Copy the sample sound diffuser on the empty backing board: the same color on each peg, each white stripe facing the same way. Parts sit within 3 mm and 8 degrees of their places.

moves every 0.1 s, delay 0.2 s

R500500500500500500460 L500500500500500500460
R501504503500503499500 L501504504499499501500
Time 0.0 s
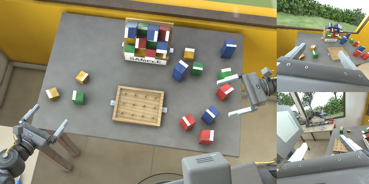C568 R574760350404516476476504597110e677780323 L426773340543529585589501454110e396780225

R503510507501507496500 L502511510497497502500
R505518514502512493500 L505520519494494503500
R507525520502517490500 L507529526492492503500
R510534526501523487500 L509537533489490504500
R513541531500527484500 L509542538487488504500e495504547
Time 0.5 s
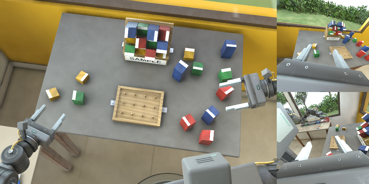C568 R575765354403522486487504599071e678780320 L427778345538535585591501459070e395779228

R515545534499530482500 L509545539486487505500e503515557
R517547535497531481500 L510546540486487504500
R518547535495532481500 L510546540486488504500
R519547533493532482500 L511546540486488503500
R518545532492531483500 L511541537487488503500
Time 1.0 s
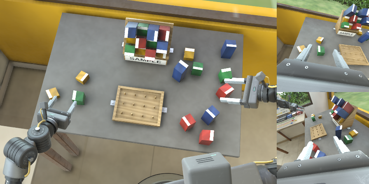C568 R582785369417548528533503594070e682778314 L431798363519554582597500477070e394782250

R518543529491529485500e487495530 L510535531488490502500
R516538525491526487500e487489533 L507526523491492501500
R514532520491522490500e488487531 L504519515494495501500
R510523514493517493500e487492526 L502510508497497501500
R507516510495512495500e490494520 L501504503
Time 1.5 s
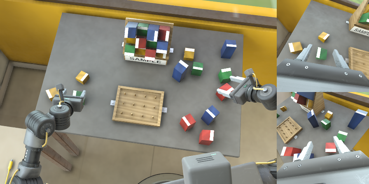C568 R590806383451571551573501568070e677777325 L435815378505569572600500493070e404790276

R505509506497507497500
hold
hold
hold
L500509501500500499500
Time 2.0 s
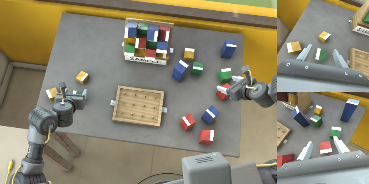C568 R593811387463576553582500557070e673774332 L436817379504571571600501494070e406791279

L500519502
L500529501
L500530500500500500491
L500527499
L500519499500500500460
L500509500500500500462
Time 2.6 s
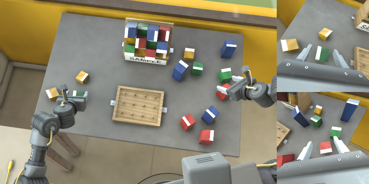C568 R592811387463576553582500557070e673774333 L436826380504571570600500494070e408796276

hold
L500502500
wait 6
L500500500
L502494500
L505485500500503500500
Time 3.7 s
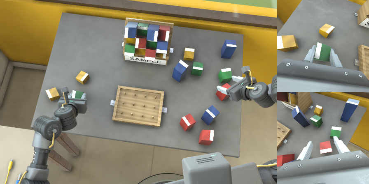C568 R592811387463576553582500557070e673774333 L436831380504571571600500494043e409798274

L513475501500509500500
L524471502500517500500
L536472503500525500500e500486524
L545476503500531500500
L550480502500535499500e502482530
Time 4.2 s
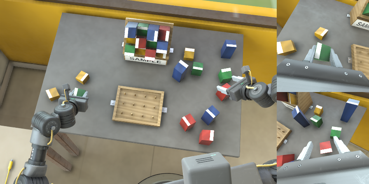C568 R592811387463576553582500557070e673774333 L440823380512571570599500484043e408794278

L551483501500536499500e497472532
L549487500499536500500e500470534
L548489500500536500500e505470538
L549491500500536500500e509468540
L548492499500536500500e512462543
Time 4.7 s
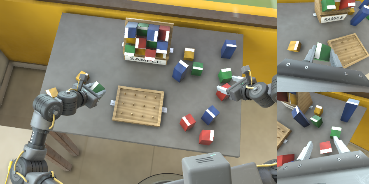C568 R592811387463576553582500557070e673774333 L463814381546571553576500435043e408784292

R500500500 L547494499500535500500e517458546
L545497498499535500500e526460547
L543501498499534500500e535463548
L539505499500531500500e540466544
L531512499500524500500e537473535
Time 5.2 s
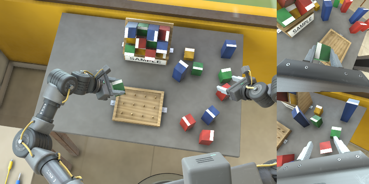C568 R592811387463576553582500557070e673774333 L486811381568571518526499403043e415767313

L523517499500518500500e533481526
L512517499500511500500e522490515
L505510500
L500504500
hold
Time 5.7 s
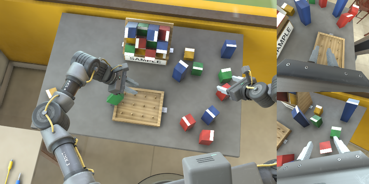C568 R593811387463576553582500557070e673774333 L499816381570571492489499401026e431755329

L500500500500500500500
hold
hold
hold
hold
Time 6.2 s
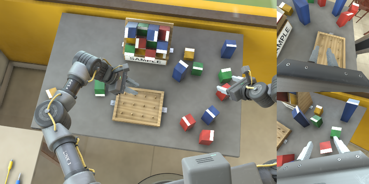C568 R592811387463576553582500557070e673774333 L500818381570571490487499401026e432755330

L496500500500495500540
L493500502500489499540
L487501504500482499538
L483501506500476499500
L477502507501469499500
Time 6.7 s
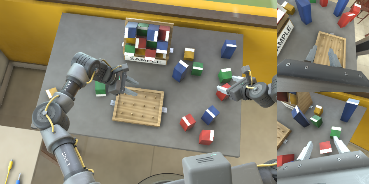C568 R593812387463576553582500557070e673774333 L499818382571571494493499400046e429757327

L473502508501464498500
L470502508501461497500
L469502509502461498500
L468502508502461498500
L468502508502461499500
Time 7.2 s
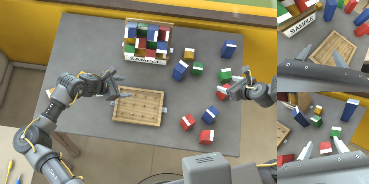C568 R592811387463576553582500557070e673774333 L488819385566569530543499410070e412768310

L467503507502460499500
L467502507502461499500
L467502506502462499500
L469502505502465500500
L474503503502470500500
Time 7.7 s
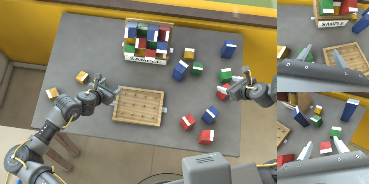C568 R592811387463576553582500557070e673774333 L472820388535566566589500454070e405776296

L479502502501476500500
L485502502501483501500
L490501501501488501500
L495501500
L498500500
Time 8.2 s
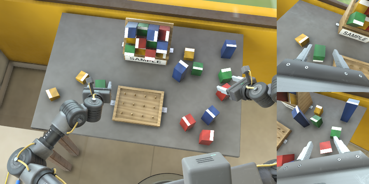C568 R592811387463576553582500557070e673774333 L460821390501564577600500499070e407780295

hold
hold
hold
L501509501499499500500
L501519502
L501529501
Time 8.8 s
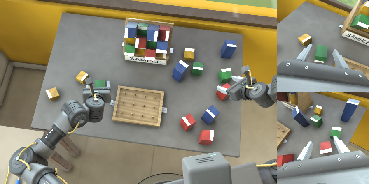C568 R592811387463576553582500557070e673774333 L459821390497564577600500504070e408781296

L500531500500500500491
L500527499
L500519499500500500460
L500510500500500500462
L500503500
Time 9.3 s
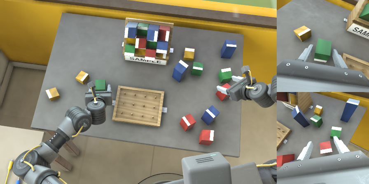C568 R592811387463576553582500557070e673774333 L459834390496565576600500505057e410786293

L500501500
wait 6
L500500500
L501492500500499498500
L502483500500497496500
L505476500500492491500
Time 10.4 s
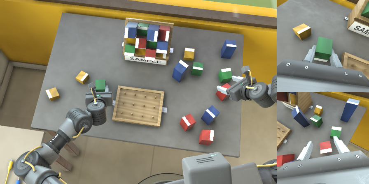C568 R592811387463576553582500557070e673774333 L459835390496565576600500505043e410787293

L509477498500488486500
L513479497499484479500
L514481497499481475500
L514484498498479474500
L515487497498478474500
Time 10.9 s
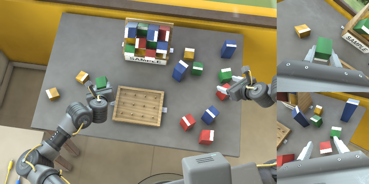C568 R592811387463576553582500557070e673774333 L463825390498566575595478522043e412787295

L515489498498478474500
L516490497498478474500
L515491497497478474500
L515492497497478474500e514498516
L515493498497477474500e506486519
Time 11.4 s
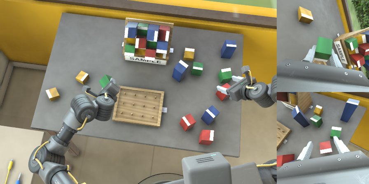C568 R592811387463576553582500557070e673774333 L470819388500568574564443552043e420792300

L515493498497477475500e499476522
L515493497497477475500e497472522
L515493497496477474500e497470521
L515494497496477474500e498469520
L515495497496477474500e499468519
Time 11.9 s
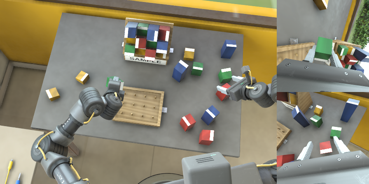C568 R592811387463576553582500557070e673774333 L478816387502570571513429569043e423786309

L515495496496477475500e501468519
L514494497496477476500e502469518
L515495497496476476500e505468519
L515497497495476476500e505466518
L516498496495476475500e506467516
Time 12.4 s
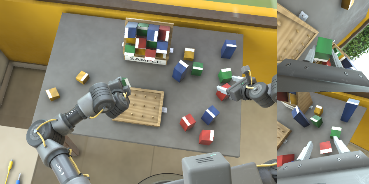C568 R592811387463576553582500557070e673774333 L484813386505572569458439567043e423772318

L515498496495476476500e507469515
L515499497495476477500e509470515
L515500497495476477500e511477513
L514503497495476478500e510490510
L513506497496478480500
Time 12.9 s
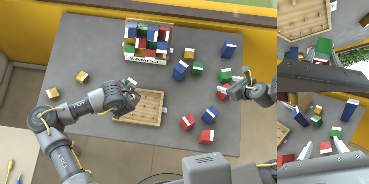C568 R592811387463576553582500557070e673774333 L492812385507575566416469544043e426757326

L510510498497482484500
L508514498497486487500
L505515498498491491500
L503513499499495495500
L501508499500498498500
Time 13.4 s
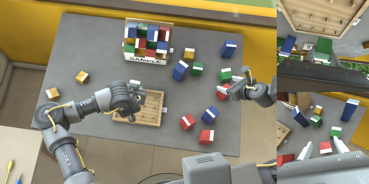C568 R592811387463576553582500557070e673774333 L497817383508576564401497516043e431757328

hold
hold
hold
L500501500
L500504500
L500506499
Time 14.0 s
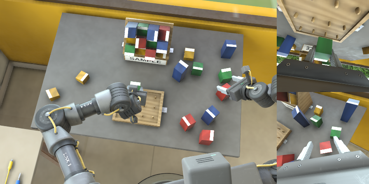C568 R592811387463576553582500557070e673774333 L498820383509576564401500513043e431761328

L499506499
L499506499
L500506500
L500506499
L500506499501500500500
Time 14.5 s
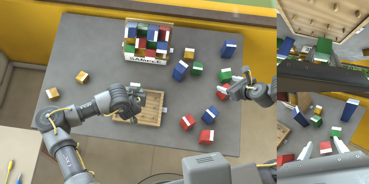C568 R592811387463576553582500557070e673774333 L498822383509576564401500513043e430763327

L500506499
L500506500
L500506500
L500506500
L500507500
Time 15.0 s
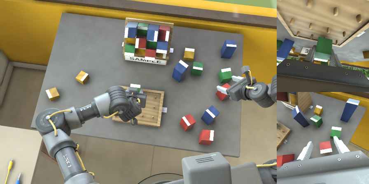C568 R592811387463576553582500557070e673774333 L498825383509576565401500513043e430766326

L500507500
L500506500
L499506500
L499504500
hold
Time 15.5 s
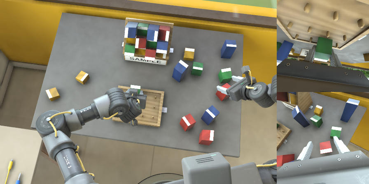C568 R592811387463576553582500557070e673774333 L498829383509576565401500513043e430768324

hold
R501510500e504499494 L500501500500500500513
R503520500e508500488
R503529499e507507484 L500501500
R502531499500500500491
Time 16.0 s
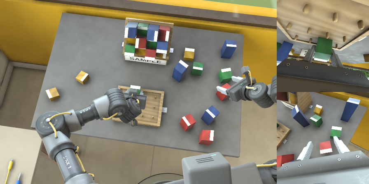C568 R593814387463576553582500557070e674774332 L498829383509576565401500513054e429769324

R500527499
R500519500500500500460 L500498500
R499510500500500500460 L500491500
R500504500500500500471 L500480500e503483508
L500467500e504472512
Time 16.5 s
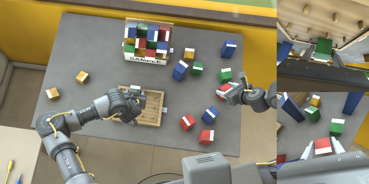C568 R593826387464577553582500557048e676779326 L498829383509576565401500513056e429769324

L498459500500501502514e504460515
L489461501501506508500e498455511
L477469501502512515500e490453504
L469481501502516520500e484464497
R500499500 L467490501502518521500e481478491
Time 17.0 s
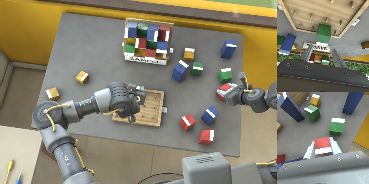C568 R593826387463577553582500557043e676780325 L495814383507575565402494518069e430755329

R498492500 L467498501501518521500e481489488
R495483499500498500500 L467501502501517521500e481493488
R485474499500495500500 L467502501501517521500e482495487
R473472498500492500500 L467503501501517521500e481496487
R459473497500488500500e477490539 L466504501501518521500
